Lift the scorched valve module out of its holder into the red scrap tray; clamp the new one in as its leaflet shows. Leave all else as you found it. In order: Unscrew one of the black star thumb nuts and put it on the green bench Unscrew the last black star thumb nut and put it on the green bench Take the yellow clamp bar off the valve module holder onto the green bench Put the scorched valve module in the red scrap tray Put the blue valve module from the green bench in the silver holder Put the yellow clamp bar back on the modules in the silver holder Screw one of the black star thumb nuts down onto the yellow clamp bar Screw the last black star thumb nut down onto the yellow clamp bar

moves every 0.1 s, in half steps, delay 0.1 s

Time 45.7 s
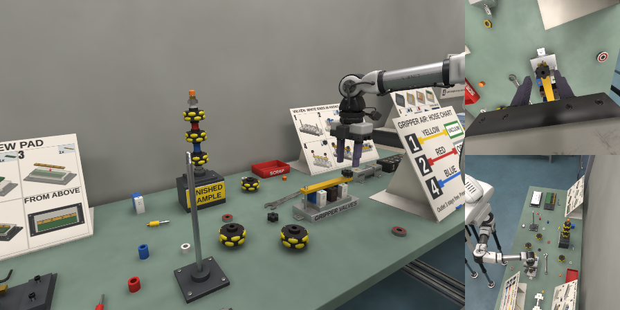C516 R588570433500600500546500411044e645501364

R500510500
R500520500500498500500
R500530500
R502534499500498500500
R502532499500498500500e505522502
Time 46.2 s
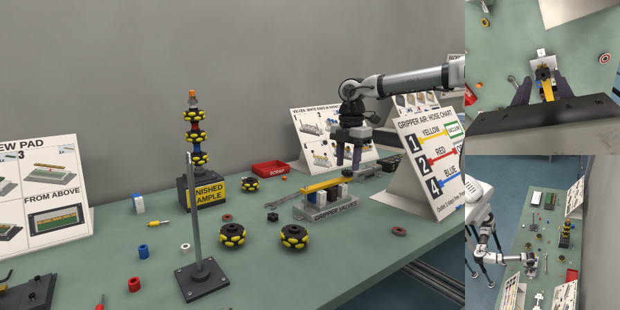C516 R588574433500600500547500412044e645502364

R502524499500498500500
R500512500
hold
hold
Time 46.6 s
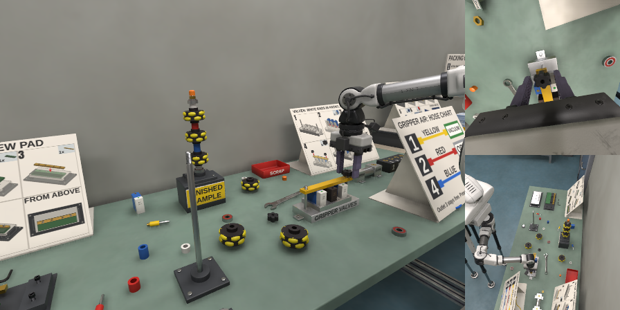C516 R589579433500600500548500412044e646506365

R500500500500500500460
R500500500500500500460
R500500500500500500460
R500500500500500500464
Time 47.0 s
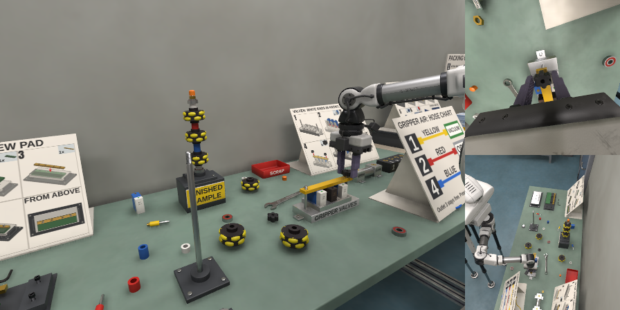C516 R588579433500600500548500412031e646506365

hold
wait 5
R501500502500450500500
R501500502500400500500
R501500502500380500500
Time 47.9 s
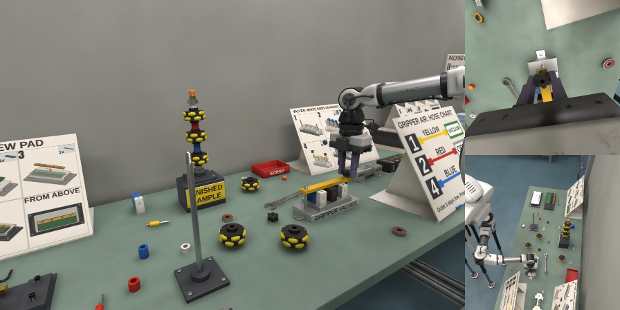C516 R588579433500600500559500419029e646506365

R500500500500378500500
R500500500500376500500
R501500502501376497500
R501500502501378497500
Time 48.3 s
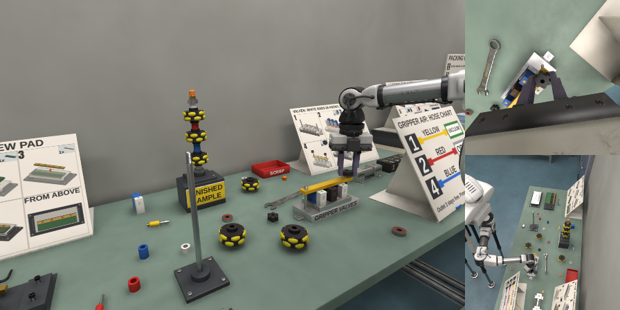C516 R588579433499600500600501495029e647510365

R501500502501378497500
R501500502501378497500
R501500502501378497500
R501500502502378499500
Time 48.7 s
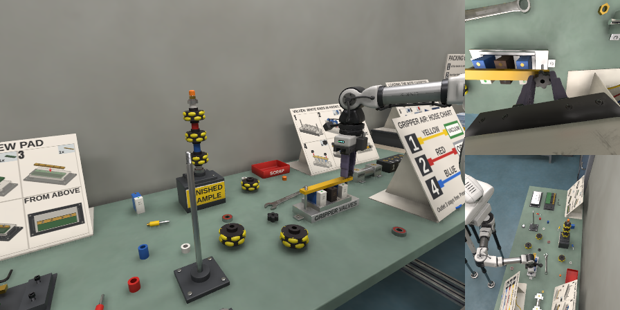C516 R588579433499600500567501575029e647512365

R501500502502376499500
R501500502502376499500
R501500502502378499500
R501500502502378499500
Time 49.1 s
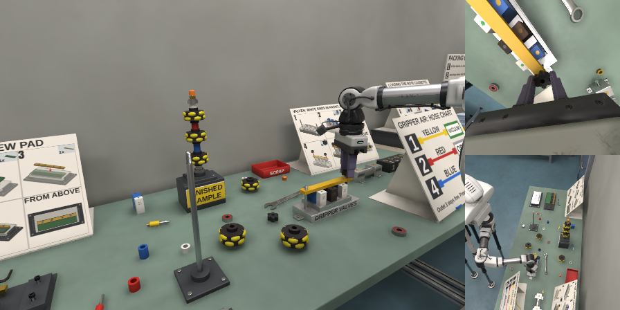C516 R588579433499600499483501599029e647515365

R501500502502378499500
R501500502502378499500
R501500502502378499500
R501500502502376499500
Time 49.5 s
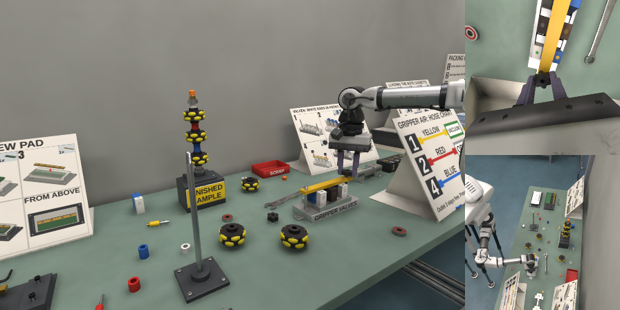C516 R588579433500600499413500549029e647516365

R501500502503384501515
R501500502503428501511
R501500502502472499500
R500500500
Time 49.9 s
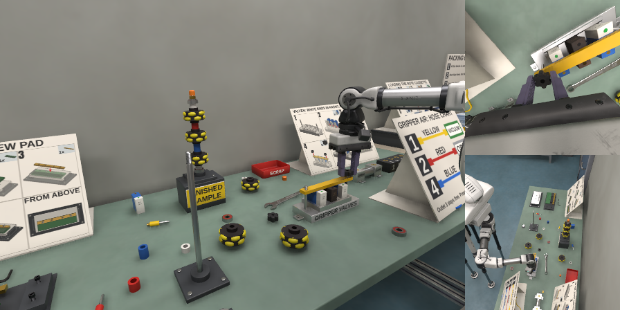C516 R589579433500600500403500476039e648518365

R500500500500508500500
R500500500501548502500
R500500500501590502500e500500500
R499500498500610500500
